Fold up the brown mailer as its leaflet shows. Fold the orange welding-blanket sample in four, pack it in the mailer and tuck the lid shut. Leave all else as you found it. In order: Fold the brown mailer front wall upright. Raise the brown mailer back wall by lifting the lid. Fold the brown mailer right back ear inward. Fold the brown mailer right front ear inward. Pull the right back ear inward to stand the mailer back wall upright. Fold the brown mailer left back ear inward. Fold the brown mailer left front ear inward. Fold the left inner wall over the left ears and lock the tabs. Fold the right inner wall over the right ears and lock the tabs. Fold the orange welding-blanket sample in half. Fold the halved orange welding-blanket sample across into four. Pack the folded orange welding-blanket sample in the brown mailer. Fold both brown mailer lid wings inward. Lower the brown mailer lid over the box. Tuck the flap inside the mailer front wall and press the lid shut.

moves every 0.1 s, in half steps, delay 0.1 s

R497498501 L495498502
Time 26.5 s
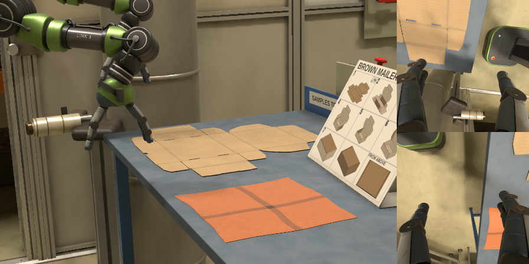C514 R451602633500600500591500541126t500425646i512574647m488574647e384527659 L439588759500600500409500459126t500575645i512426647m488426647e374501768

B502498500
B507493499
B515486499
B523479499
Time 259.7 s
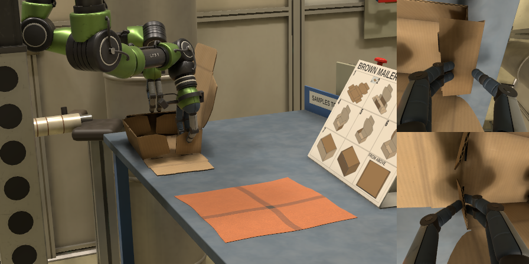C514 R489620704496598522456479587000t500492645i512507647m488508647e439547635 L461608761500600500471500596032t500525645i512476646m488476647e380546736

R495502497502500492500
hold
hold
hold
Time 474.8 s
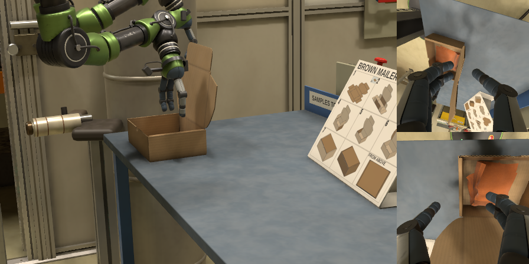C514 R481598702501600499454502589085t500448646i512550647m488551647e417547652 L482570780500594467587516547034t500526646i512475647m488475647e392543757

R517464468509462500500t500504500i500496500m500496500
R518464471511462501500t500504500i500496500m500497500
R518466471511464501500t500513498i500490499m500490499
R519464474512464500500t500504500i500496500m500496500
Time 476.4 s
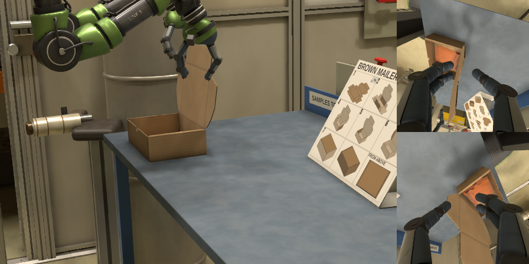C514 R499571688488597520402485516046t500469645i512531646m488532647e415547646 L483570780500594467587516547034t500526646i512475647m488475647e392543757

R544482520511462501500
R546488528511464501500t500502500i500498500m500498500
R546498532511468501500t500500501i500498500m500498500
R543508533509472500500t500505499i500496499m500496499
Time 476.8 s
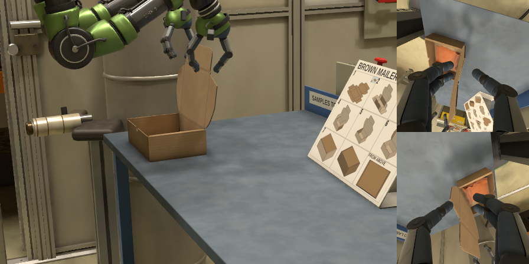C514 R506567690482596523402484493037t500473645i512527646m488527646e424546649 L483570779500594467587516547034t500526646i512475647m488475647e392543757

R532514529t500499501i500499500m500499500
R522518521503492499500i500500501
R509514512i500501501
hold
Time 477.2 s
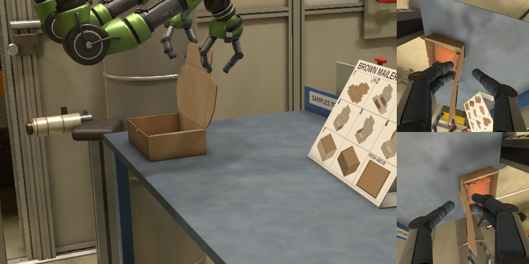C514 R512569695479595524403483480032t500476645i512524646m488525646e431544651 L483570780500594467587516547034t500526646i512475647m488475647e392543757

Rt500499500
hold
hold
R496504503i500499500m500499500 L499504497t500499500i500501500
R494510503t500502500i500498500m500498500 L498510495m500502500
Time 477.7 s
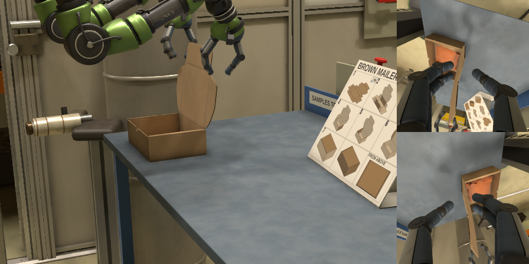C514 R513570696479595524403484480034t500474645i512525647m488525646e431544651 L482570779500594467587516547034t500526646i512475647m488475647e392543757

R493520505t500504499i500497499 L498520492t500495499i500503499m500504499
R493526505t500503500i500497500 L497526489t500497500i500503500m500503500
R492532507t500503499m500499500 L497532489t500495499i500504499m500504499
R489534508t500506498i500495499m500495499 L498534487t500498500i500502500m500502500
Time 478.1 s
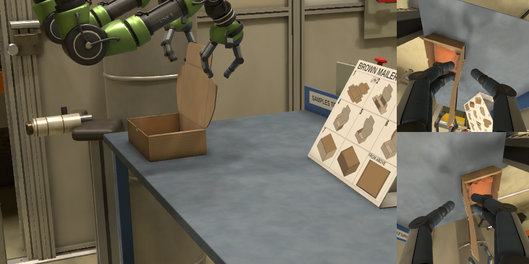C514 R513573697479595524403484480030t500477645i512523646m488524646e430545651 L483573778500594467587516547028t500523645i512477646m488478647e391543756

R488534509t500500501i500499500m500501500 L498536487t500497499m500503499
R489534508t500503499i500497499m500497499 L498534487t500494498i500505499m500506498
R491532509t500500502i500498501m500499501 L498532487t500500501i500500501m500501500
R492528507t500503501i500496501m500497501 L498526487t500497499i500503499m500503499
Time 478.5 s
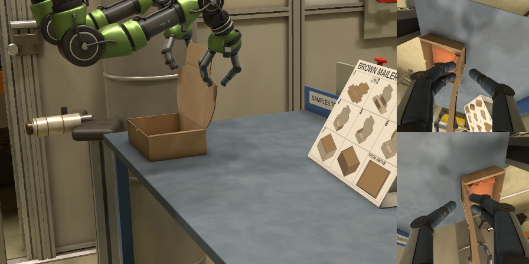C514 R511579699479595524403484480025t500479645i512520646m488522646e428545651 L482580776500594467587517547022t500519644i512479646m488481646e389544755

R492522507t500503501m500497501 L499522490t500500501i500502500m500500501
R494516503t500505500i500495500m500496500 L497516494t500497501i500504500m500503501
R496510503t500505500i500495500m500495500 L497512496
R497506501t500504500m500495500 L497506496t500496501i500503501m500504501
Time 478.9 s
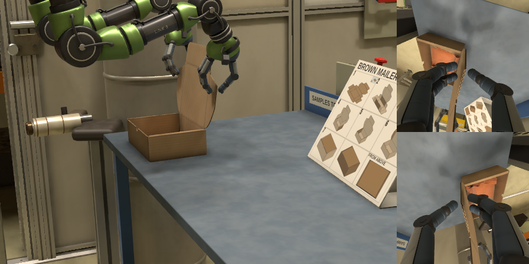C514 R510584700479595524403484480018t500483646i512516647m488519647e426546650 L483584775500594467587516547017t500517645i512482646m488483646e388544754

Rm500495500 Li500504500m500504500
Rt500503499i500497499m500498499 Lt500497499i500501500m500502499
Rt500507498i500494498m500496499 Lt500493497i500505498m500506498
Rt500501500i500499500m500499500 Lt500499500i500502500m500501500
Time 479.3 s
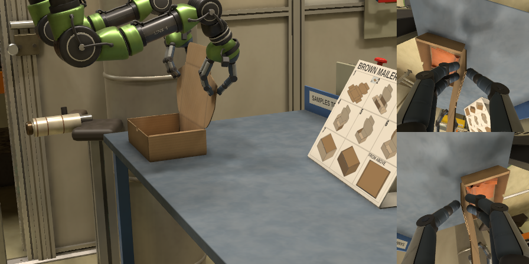C514 R510585700479595524403484480009t500487645i512512647m488513646e426546650 L482585774500594467587516547010t500514646i512486646m488487647e388544753

Rt500503499i500497499m500497500 Lt500496499i500503499m500503499
Rt500499501i500500501m500499501 Lt500493497i500506498m500506498
Rt500502499i500498499m500499499 Lt500486494i500510496m500511496
Rt500507497i500494498m500495498
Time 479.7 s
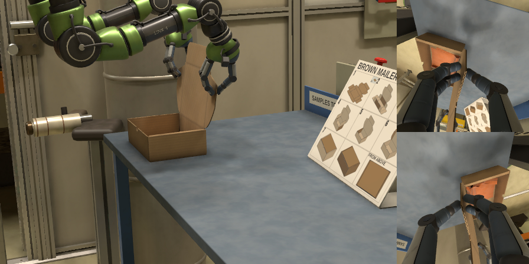C514 R510585700479595524403484480003t500490645i512509646m488511646e426546650 L482585774500594467587516547003t500509644i512489645m488490646e388544753

Rt500512494i500491496m500491496 Lt500490496m500510496
Rt500512494i500491496m500490496 Lm500511496
Rt500511495
hold
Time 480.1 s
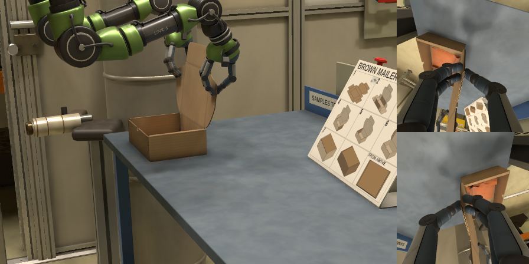C514 R510585700479595524403484480000t500493643i512507645m488510645e426546650 L483585774500594467587516547000t500507643i512492644m488491646e388544753

Li500507498
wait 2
R496498498500504500500 L496498500500496500500
R492498498502508501500 L492498498497490501500
R489498496502514501500 L490498497497484501500
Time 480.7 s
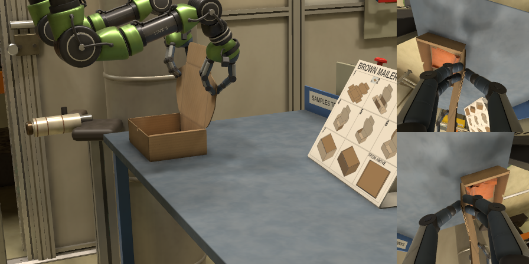C514 R510585700479595524403484480000t500493643i512507645m488510645e426546650 L482585774500594467587516547000t500507644i512493645m488491646e388544753

R487496495502518501500 L489498496497480501500
R487496495502522501500 L487498495498480499500t500489495m500512495
R486498497504522502500 L485498494498478499500
R486498497504524502500 L486498492496478498500
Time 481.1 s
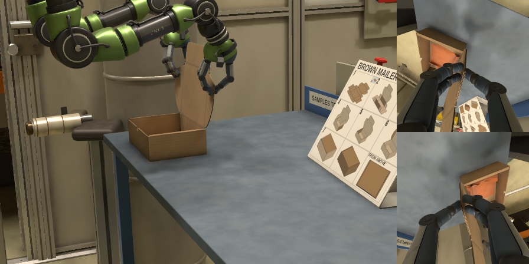C514 R508585700481594527402483490000t500493643i512507645m488510646e423546649 L481585774503594466581518555000t500507644i512493645m488491646e385545752

R487498499504524502500 L489498492496476500500
R485498499504524502500 L489498492496476498500
R484498500503524499500 L487498491498474499500
R484496500503524499500 L488498489498474499500
